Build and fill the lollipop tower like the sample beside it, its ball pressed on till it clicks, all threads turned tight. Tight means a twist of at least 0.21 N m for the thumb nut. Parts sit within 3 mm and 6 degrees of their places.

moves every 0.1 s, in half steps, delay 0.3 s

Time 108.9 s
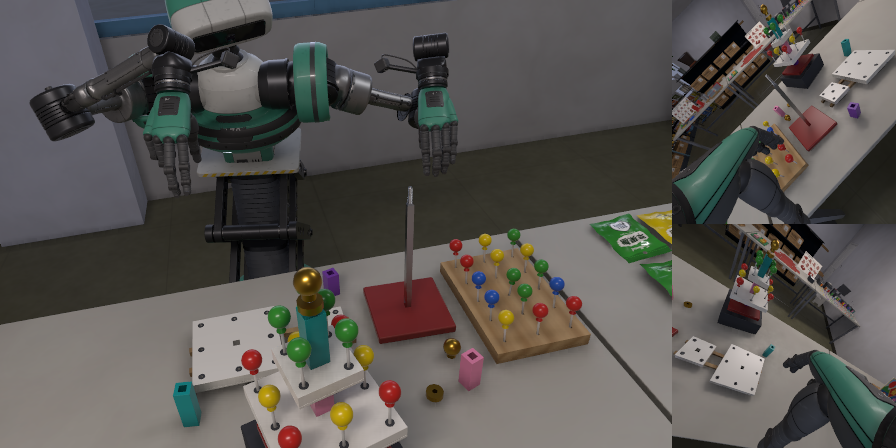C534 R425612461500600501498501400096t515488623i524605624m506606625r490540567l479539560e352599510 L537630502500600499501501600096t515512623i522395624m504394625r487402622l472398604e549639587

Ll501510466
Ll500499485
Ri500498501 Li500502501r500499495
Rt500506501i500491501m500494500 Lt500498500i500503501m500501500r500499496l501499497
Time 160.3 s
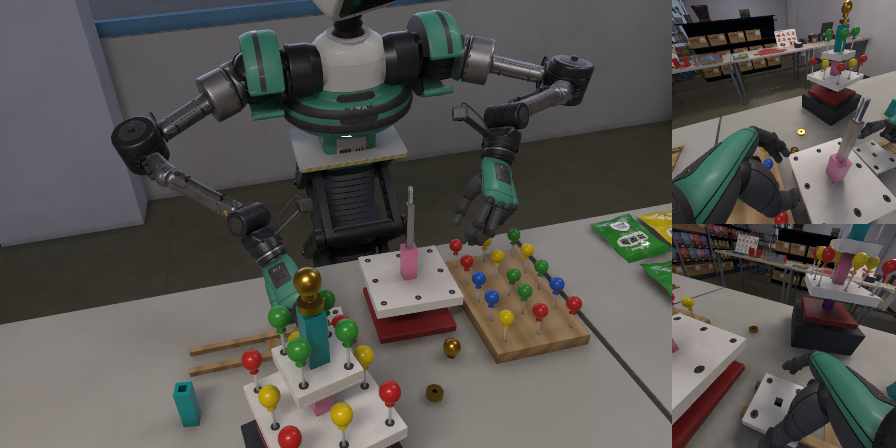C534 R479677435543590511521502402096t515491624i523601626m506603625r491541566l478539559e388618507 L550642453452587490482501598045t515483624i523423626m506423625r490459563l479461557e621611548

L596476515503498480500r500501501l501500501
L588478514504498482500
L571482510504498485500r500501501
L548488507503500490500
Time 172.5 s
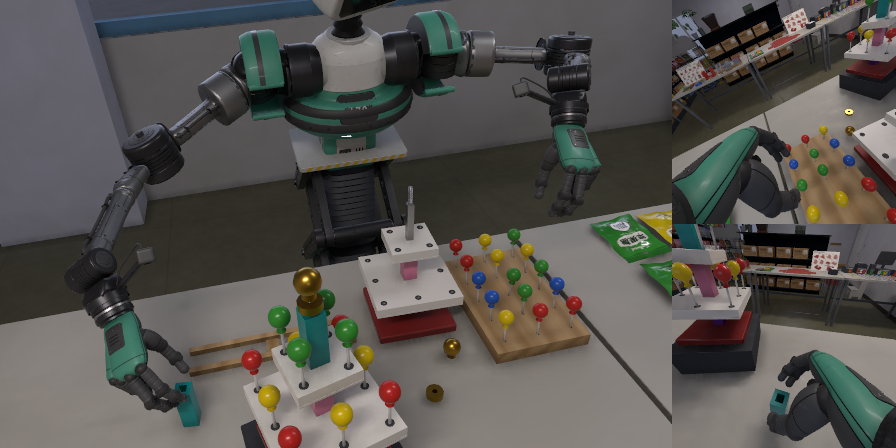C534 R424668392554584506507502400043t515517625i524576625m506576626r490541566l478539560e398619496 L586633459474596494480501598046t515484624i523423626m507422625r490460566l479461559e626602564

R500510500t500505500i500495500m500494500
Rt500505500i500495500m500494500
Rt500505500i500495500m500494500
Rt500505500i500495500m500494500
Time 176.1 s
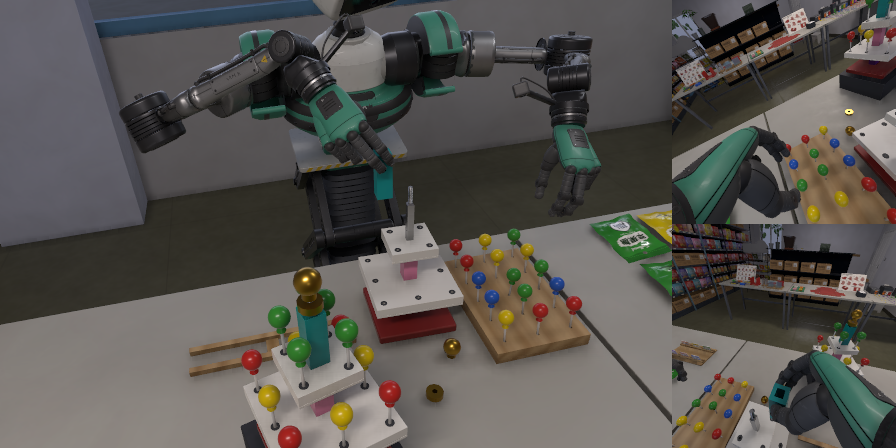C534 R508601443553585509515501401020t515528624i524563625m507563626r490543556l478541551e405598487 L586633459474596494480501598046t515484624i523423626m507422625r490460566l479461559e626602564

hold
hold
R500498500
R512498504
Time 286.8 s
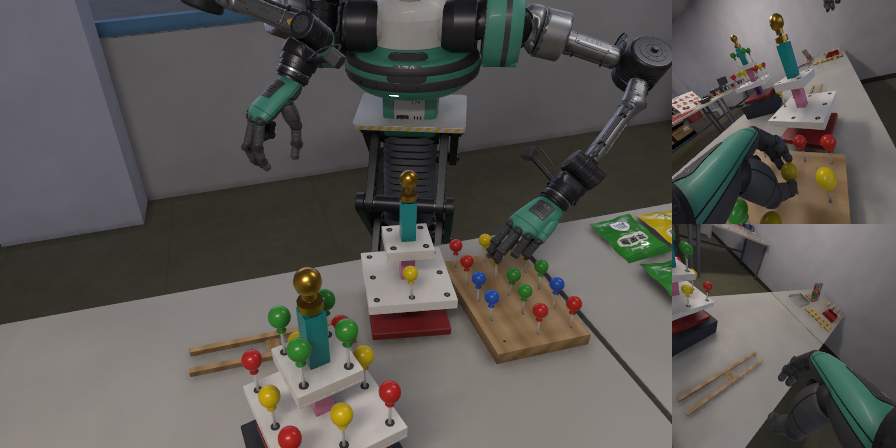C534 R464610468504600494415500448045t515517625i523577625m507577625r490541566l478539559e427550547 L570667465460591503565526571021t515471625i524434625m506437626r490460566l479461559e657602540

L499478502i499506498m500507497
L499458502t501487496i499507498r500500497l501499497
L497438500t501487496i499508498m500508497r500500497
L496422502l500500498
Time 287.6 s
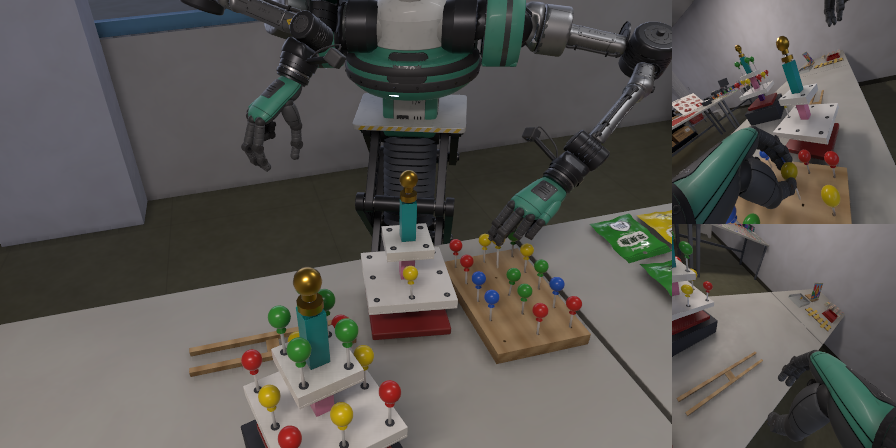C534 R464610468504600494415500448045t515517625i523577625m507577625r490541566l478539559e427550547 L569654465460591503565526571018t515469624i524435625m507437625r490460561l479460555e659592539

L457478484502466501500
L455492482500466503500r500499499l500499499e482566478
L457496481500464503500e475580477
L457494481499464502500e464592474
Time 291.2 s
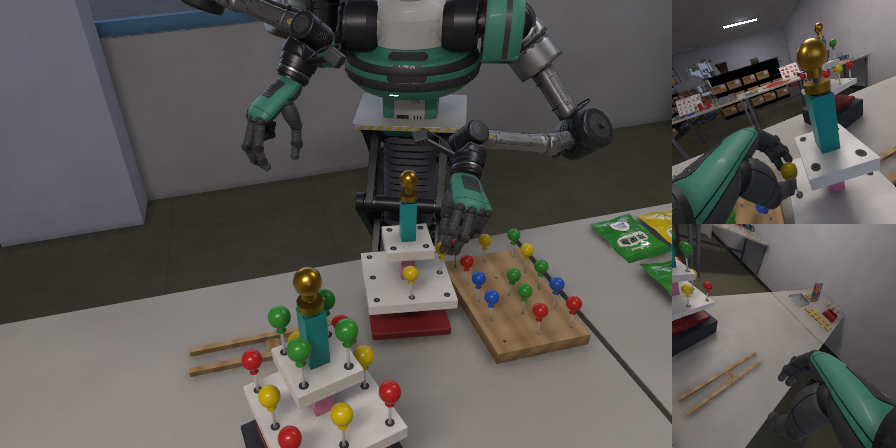C534 R464610468504600494415500448045t515517625i523577625m507577625r490541566l478539559e427550547 L539649451465587466484530594018t515469624i524435625m506437625r490457556l478458550e627635527

Lt500499499i500501499m500501499r500499500l500499500
L500500500500498500500t500501500i500500499m500500499r500499499l500500499
Lt500501500i500499500m500499500
L500496500500502500500t500502500i500498500m500498500
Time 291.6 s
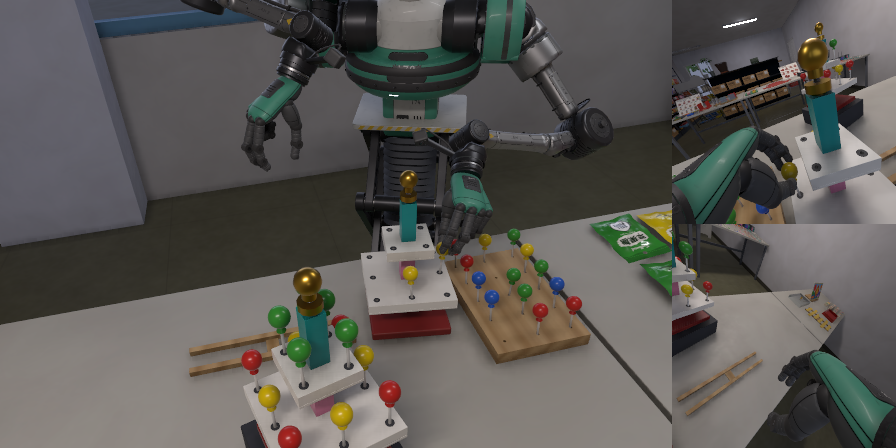C534 R464610468504600494415500448045t515517625i523577625m507577625r490541566l478539559e427550547 L539649451465587466484530594019t515470624i524434625m506437625r490458557l478459552e628635527

L500480500t500503500i500497500m500497500e503490490
L500462503t500506500i500494500m500493500r500501501l500500501e502488484
L510462513499500492500t500508500i499492500m500491500r500502504l500501503
L520474523501500480500i499495500l501503504
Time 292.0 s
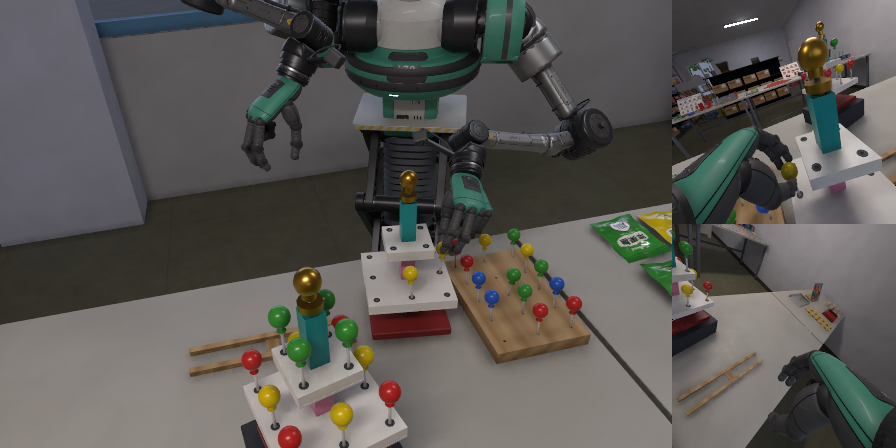C534 R464610468504600494415500448045t515517625i523577625m507577625r490541566l478539559e427550547 L539649451465587466484530594022t515472624i525433625m506436625r490457556l478459551e628635527

L528492532500500474500r500502504l501501505
L531508538500500472500m501499500r500501505
L532514541499500469500l500500502
L532514541499500469500r500499503l500500502
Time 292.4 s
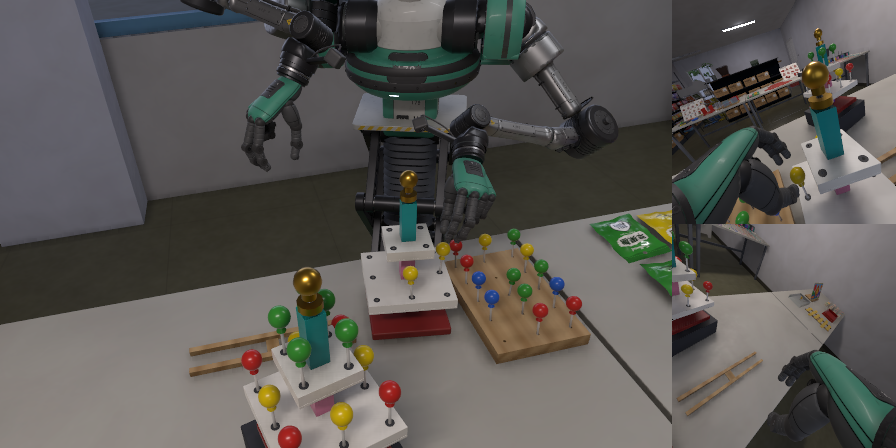C534 R464610468504600494415500448045t515517625i523577625m507577625r490541566l478539559e427550547 L541643452469589466486531594036t515478624i524426625m506428625r490459559l478460553e629632524

L532516541498500470500r500500502
L530516539498500470500l500500502
L532516541496498469500r500500501e510492503
L532516541496498469500l501500501
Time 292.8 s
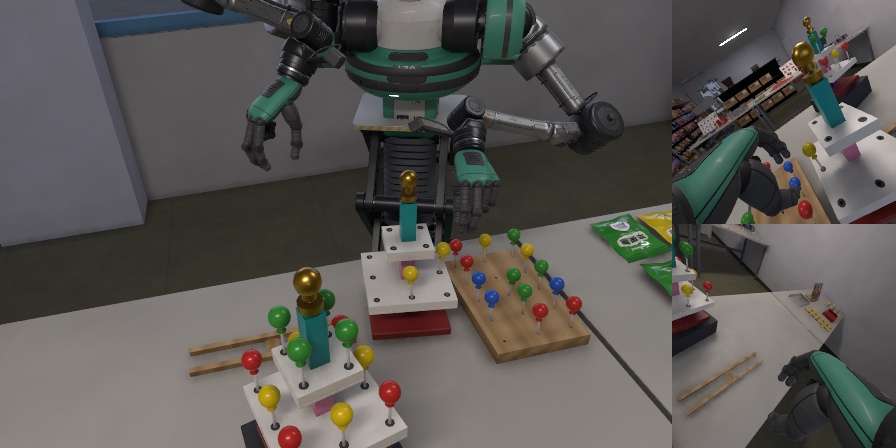C534 R464610468504600494415500448045t515517625i523577625m507577625r490541566l478539559e427550547 L549645462492593465494534594040t515480624i524425625m507426625r490460565l478461558e632630526

L533514539495498471500
L532518541495498471500
L530528536496498473500
L525538530497498478500
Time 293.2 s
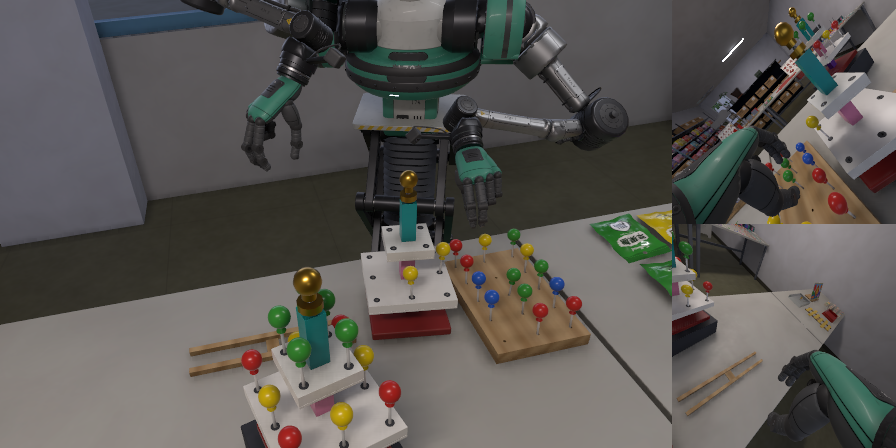C534 R464610468504600494415500448045t515517625i523577625m507577625r490541566l478539559e427550547 L557648471513592463501537593040t515481624i524425625m507426625r490460566l478461559e634629527

L516542518498498486500
L507538508499500494500
L502522501
hold
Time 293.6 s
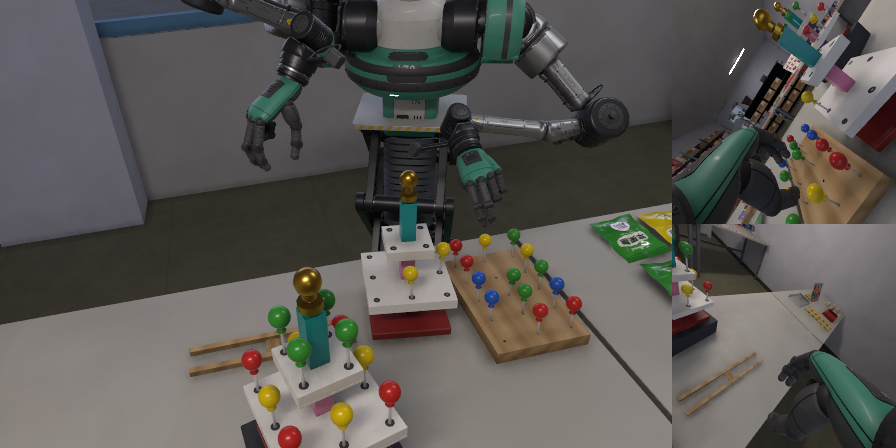C534 R464610468504600494415500448045t515517625i523577625m507577625r490541566l478539559e427550547 L563653478530587460507540592040t515481624i524425625m507426625r490460566l479461560e636629530

hold
hold
L501518498t500495500i500504500m500505500
L501534498501500498500
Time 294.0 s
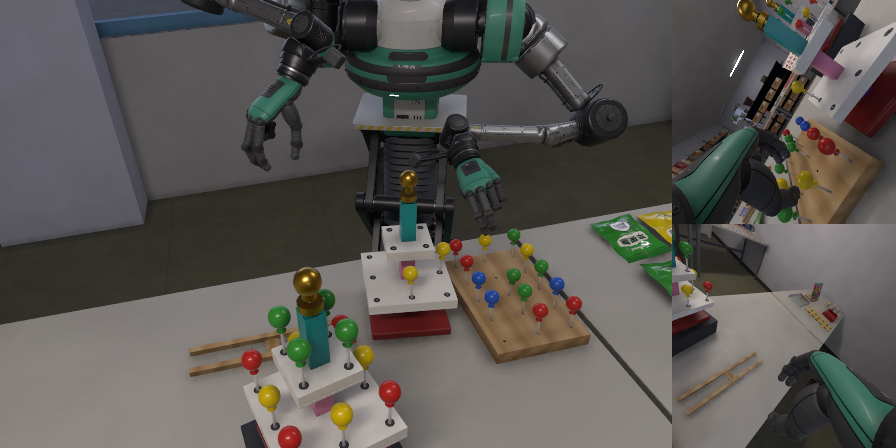C534 R464610468504600494415500448045t515517625i523577625m507577625r490541566l478539559e427550547 L565659479534585460508540591040t515481624i524425625m507426625r490460566l479461560e636630532

L501536498i500504500m500505500e496504499
L501528498t500496500i500504500m500505500
L500514500t500496500m500505500
L500504500t500496500i500503500m500505500
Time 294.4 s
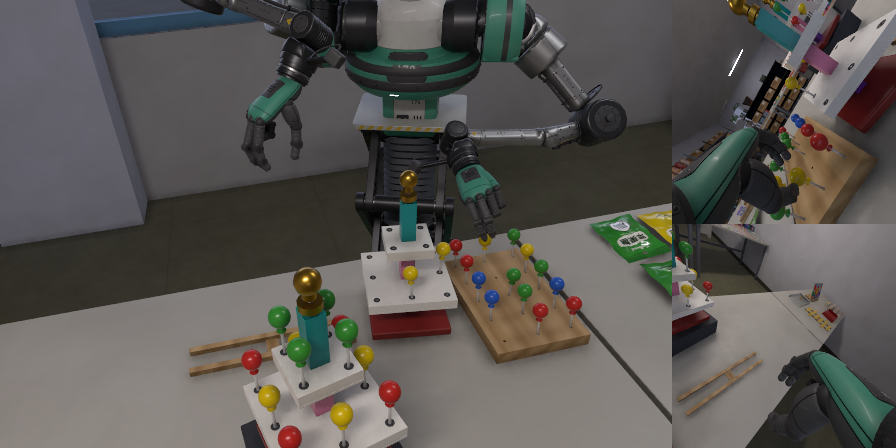C534 R464610468504600494415500448045t515517625i523577625m507577625r490541566l478539559e427550547 L565664479534585460509539592032t515476624i524429625m507430625r490460566l479461560e636631533

Lt500496500i500503500m500505500
Lt500496500i500503500m500505500
Lt499501500i500503501m500499500
Li500504501
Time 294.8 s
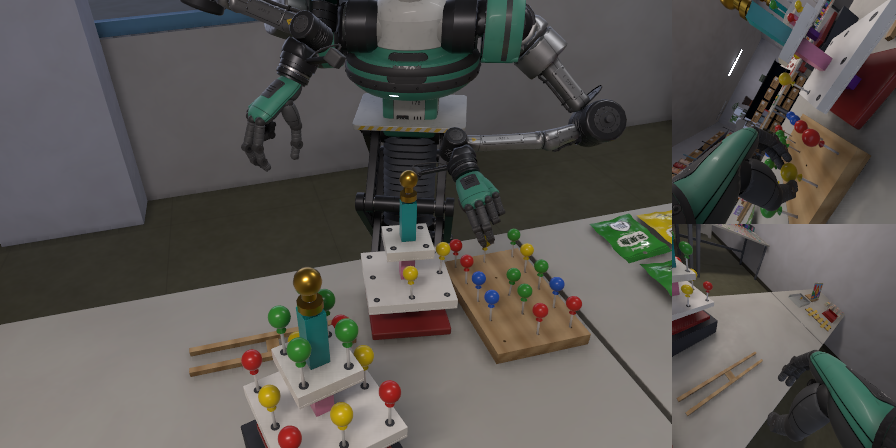C534 R464610468504600494415500448045t515517625i523577625m507577625r490541566l478539559e427550547 L565667479534585460509539592023t515472624i524433625m507436625r490460566l479461560e636631532

Li500505500
L500496500t501494499i500502499m500503499
L499478502t501489498i500502499m499506499r500500498l500500498
L497454500t501491498i500501499m499504499r500500497
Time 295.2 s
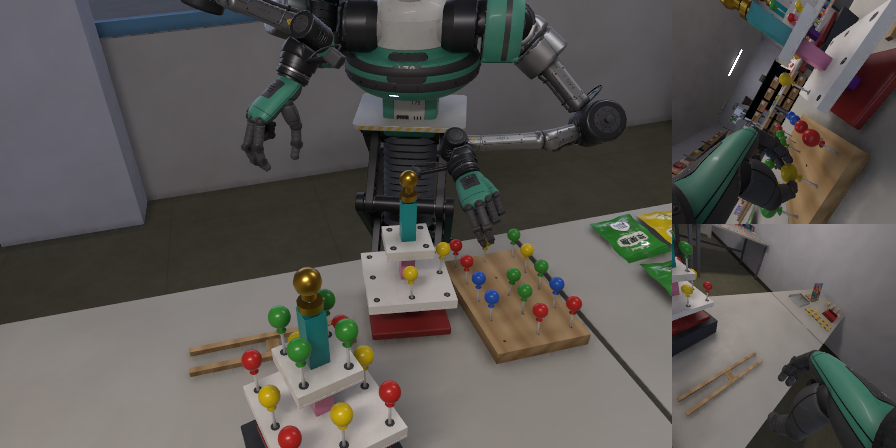C534 R464610468504600494415500448045t515517625i523577625m507577625r490541566l478539559e427550547 L565667479534585460509539592022t515473625i524436626m507436626r490460566l479461560e636631532

L494430501t501491498i499503499m500505498r500500497l500500497
L487416500t501491498i499504499m500506498r500500497
L458420498500502500500t501490498r500500497l501499498e450514460
L427432498502504501500m500506498r500500497l501499498e417526450
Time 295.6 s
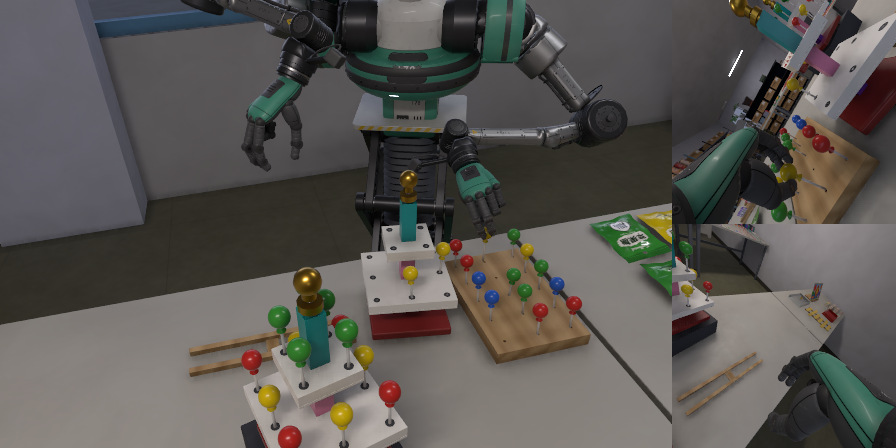C534 R464610468504600494415500448045t515517625i523577625m507577625r490541566l478539559e427550547 L565662479534585460509539592019t515471624i524437626m506437626r490460565l479461558e636631531

L408442496502506501500t501489497i499505498r500500497l500499498e394534454
L404448495500506500500m500506497r500500497l500500498e377552484
L403450497500506500500l500500498e367558509
L403450497499506502500t500488496m500507497r500499498l500499498e368542515
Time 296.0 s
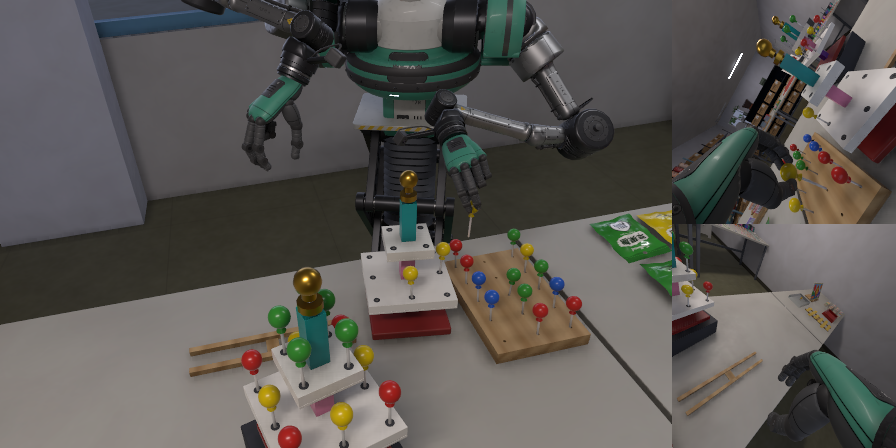C534 R464610468504600494415500448045t515517625i523577625m507577625r490541566l478539559e427550547 L554644479532586460510538592018t516470625i524437626m506437626r490460561l479460555e626633524

L403450494499506502500t500487496i499506498e375518506
L402452491500508503500t501486496m500508497r499499499l500499499e386498496
L401458483500508503500r499499499l500499499
L404468470500508503500
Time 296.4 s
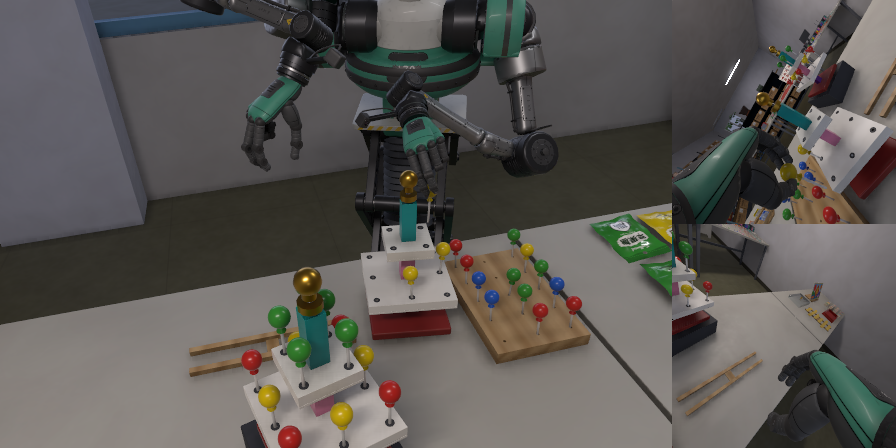C534 R464610468504600494415500448045t515517625i523577625m507577625r490541566l478539559e427550547 L535634477531586460513538592018t516470624i524437625m506437625r490460558l479459552e598644523

L415488450499508504500e446464472
L430510431498508503500r500498499e479456453
L461534418499506502500e510464455
L487554413500504503500e524486476
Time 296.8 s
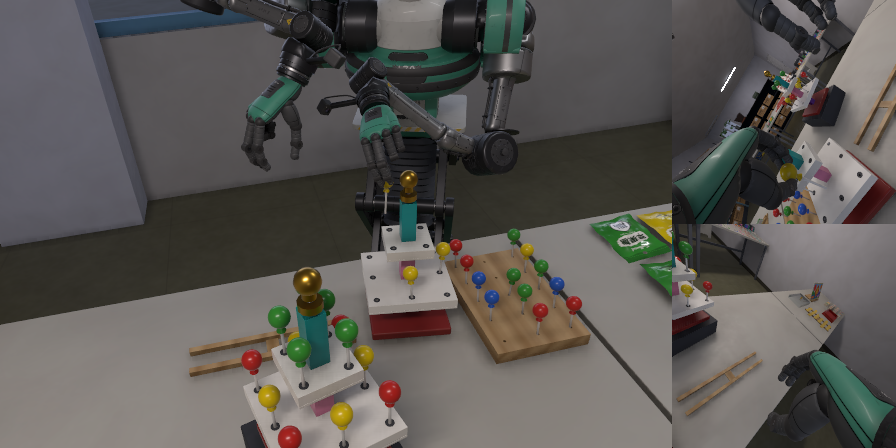C534 R464610468504600494415500448045t515517625i523577625m507577625r490541566l478539559e427550547 L511625472528587459518537591018t515470624i524437625m507437625r490458557l478458551e574640520

L503562428e528504494
L509564453e527512504
L507556478
L503542492
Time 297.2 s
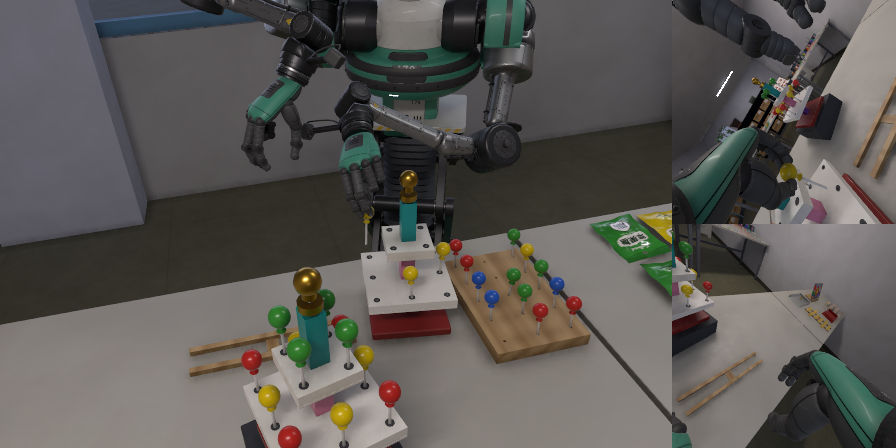C534 R464610468504600494415500448045t515517625i523577625m507577625r490541566l478539559e427550547 L503633455526587458521537590018t515470624i524437625m507437625r490457556l478458551e573633512

L503524500
hold
hold
hold
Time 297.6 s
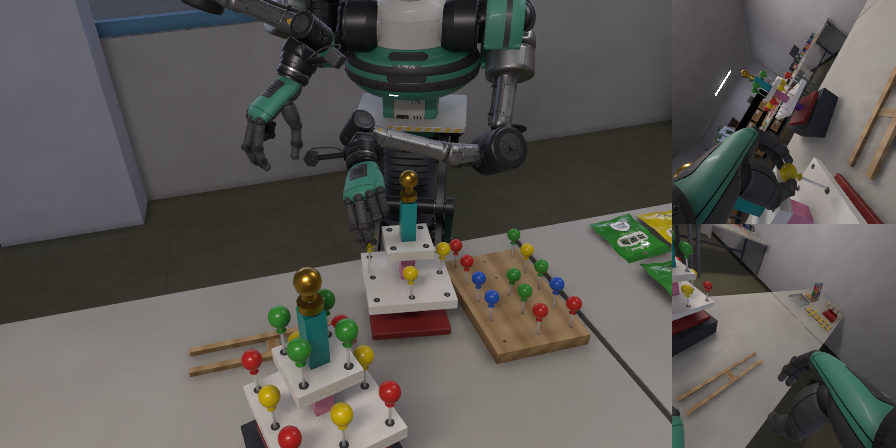C534 R464610468504600494415500448045t515517625i523577625m507577625r490541566l478539559e427550547 L504644450525587458521538590018t515470624i524437625m507437625r490457556l478458551e577636514

L504502498
L507502495
L505502497
hold
hold
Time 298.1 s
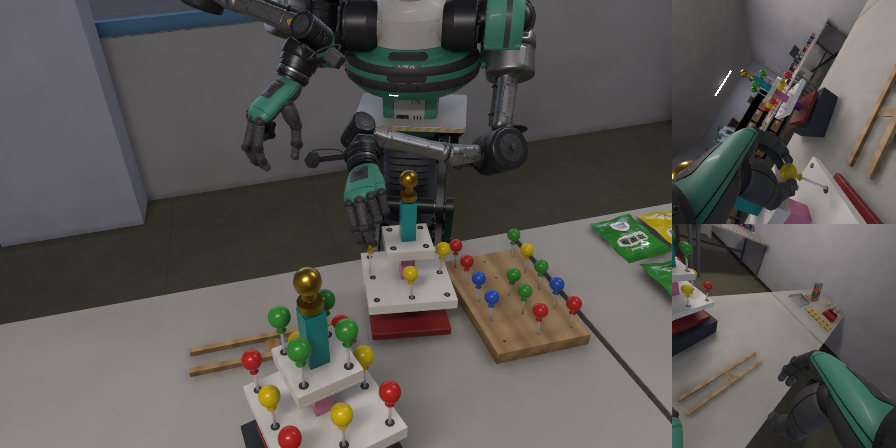C534 R464610468504600494415500448045t515517625i523577625m507577625r490541566l478539559e427550547 L505644450525587457521538590018t515470624i524437625m507437625r490457556l478458551e577636514

hold
L501498498
L504498498
L504500498
L503504500
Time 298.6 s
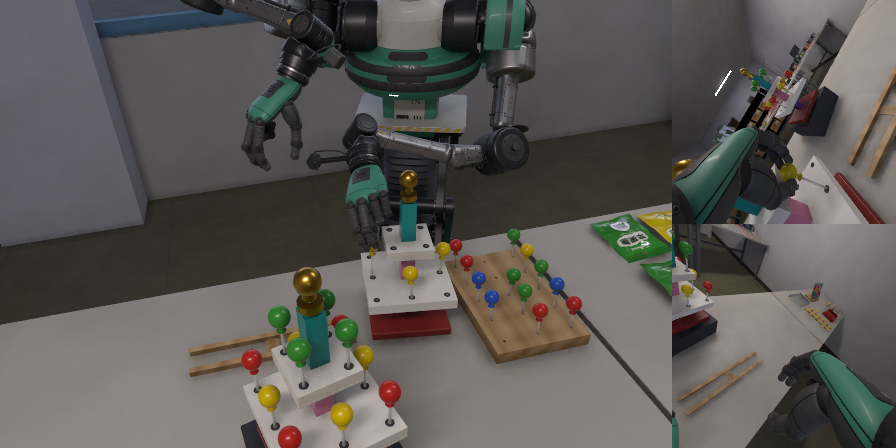C534 R464610468504600494415500448045t515517625i523577625m507577625r490541566l478539559e427550547 L505645450525587458521538590018t515470624i524437625m507437625r490457556l478458551e578636514

L500508500
L500510500
hold
hold
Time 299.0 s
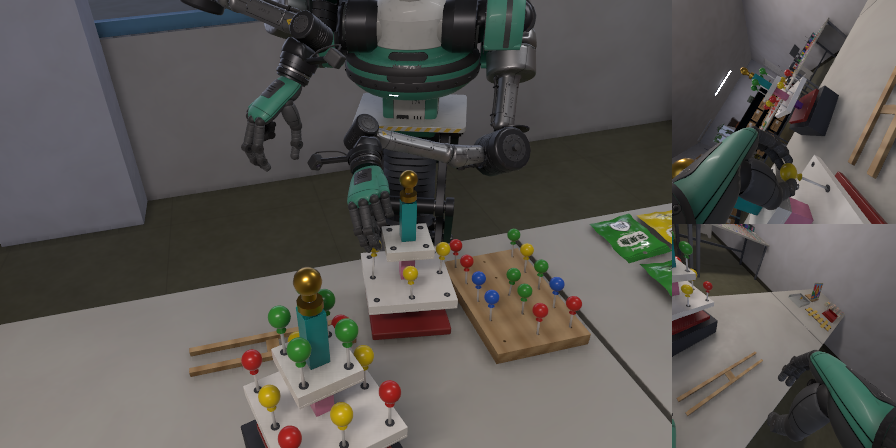C534 R464610468504600494415500448045t515517625i523577625m507577625r490541566l478539559e427550547 L506645449525587458521538590018t515470624i524437625m507437625r490457556l478458551e579636514

hold
L495508503498502496500t500489497i499504499m499507497
L492514507495502491500t500491497i499503499
L495514506496500492500t500492498m499506498
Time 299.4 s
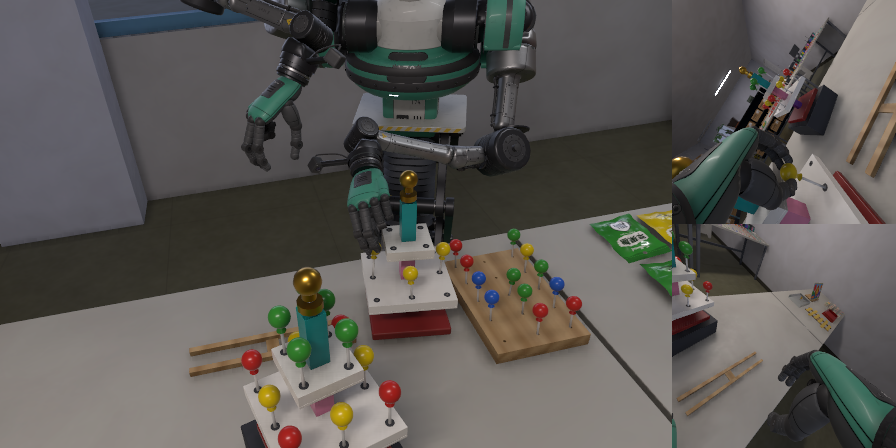C534 R464610468504600494415500448045t515517625i523577625m507577625r490541566l478539559e427550547 L506646449525587458521538590018t515470624i524437625m507437625r490457556l478458551e579637514

L501510506i500502500
Lt500493499m500505498
Lr500501501l500501501
L502500501t499495499i499502500m501504499
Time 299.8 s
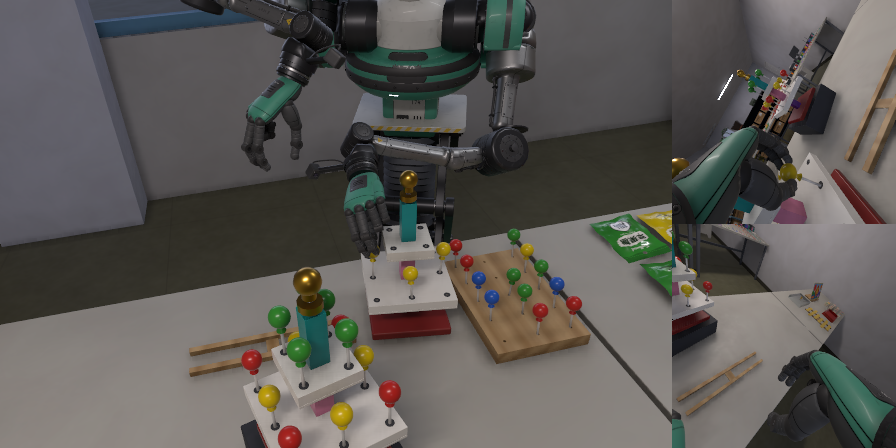C534 R464610468504600494415500448045t515517625i523577625m507577625r490541566l478539559e427550547 L505649450529585455524539589018t515471624i523437625m506438625r490457556l478458551e578637515

Lt499496499i499501500m500503499r500501502l501501502
Lm500503499r500501502l501501502
Lr500501502l501501502
Lr500500502
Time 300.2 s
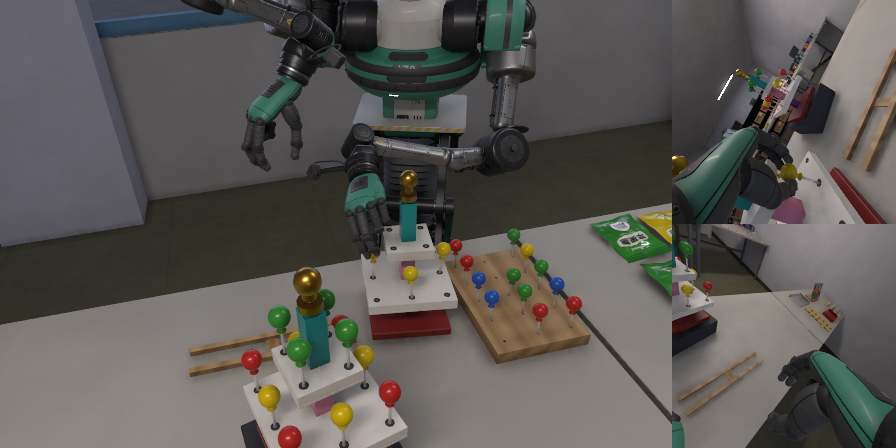C534 R464610468504600494415500448045t515517625i523577625m507577625r490541566l478539559e427550547 L505649450529585455524539589019t516471625i524436626m506437625r490458557l478459552e578637515

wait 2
Lt499498499i500501499m500502499
L500502500500498500500t500501500i500501500m500501500r500500499
Li500499500m500499500
L499498502t500501500i500498500m500498500
L489482501502502501500t500502500i500497500m500497500
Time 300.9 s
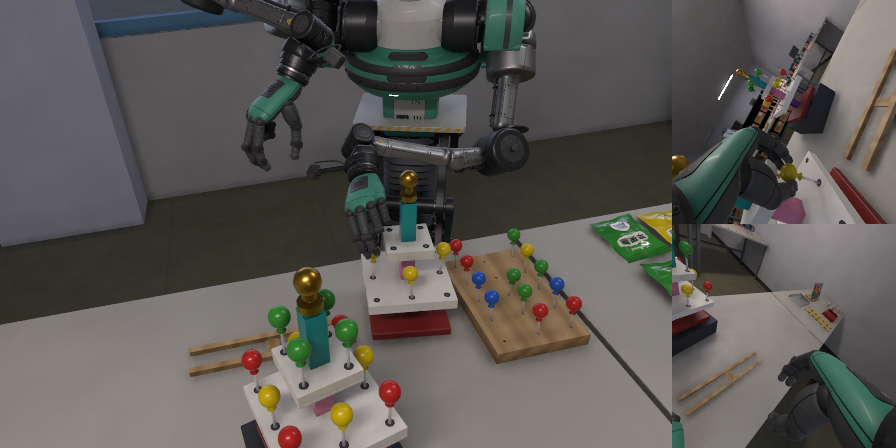C534 R464610468504600494415500448045t515517625i523577625m507577625r490541566l478539559e427550547 L505649450529585455524539589020t516471625i523436626m506437625r490458560l479460554e578637515

L475464506t500503500i500497500m500497500
L461456523501502498500t500507500i500492500m500491500r500500502l500500502
L458460546501504498500t500507500i500492500m500491500r500502503e463480491
L482472570504508498500m500494500r500502504e497494495
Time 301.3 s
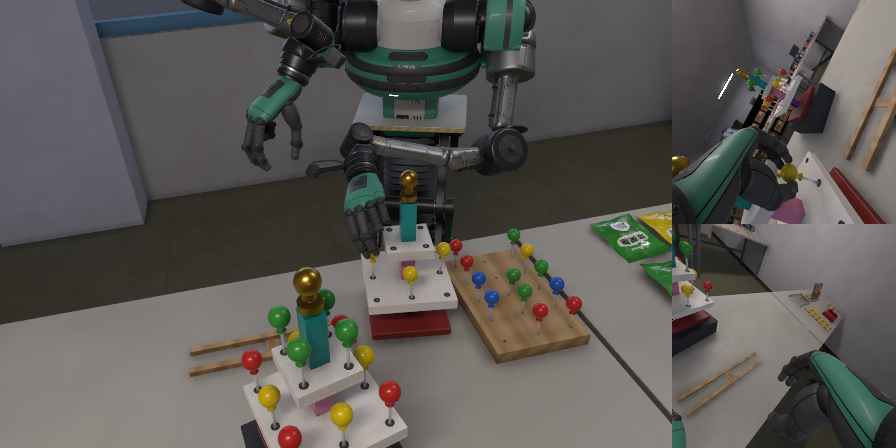C534 R464610468504600494415500448045t515517625i523577625m507577625r490541566l478539559e427550547 L504648451528585456523539589024t515473625i523434625m506435625r490458559l479460554e577637515

L521488583507512498500t500502500i500498500l500500502e531516506
L558500574510516497500r500500502
L582504558511520496500r500500502l500500502
L595508537514522496500
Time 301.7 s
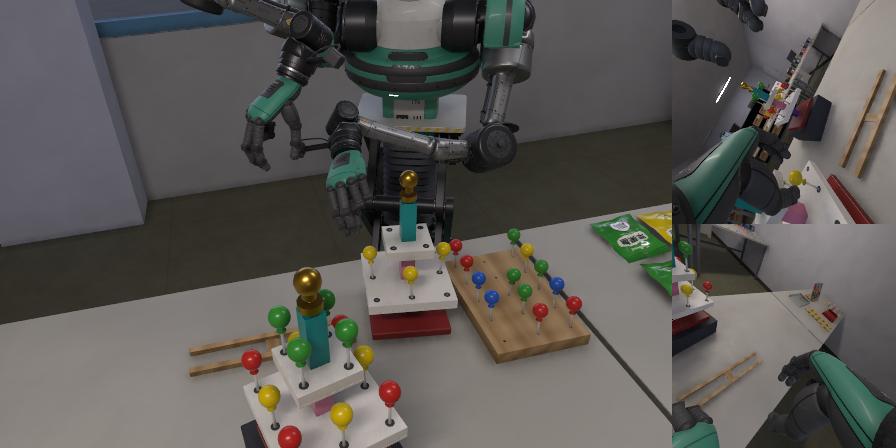C534 R463610468504600494415500448045t515517625i523577625m507577625r490541566l478539559e427550547 L497641458528585456526538589038t515480625i523426626m506426626r490460562l478460556e572634514

L601512521514522496500r500499502
L603514508512522494500l500501501e626498516
L604516501512524492500
L603516495512524492500l501501501
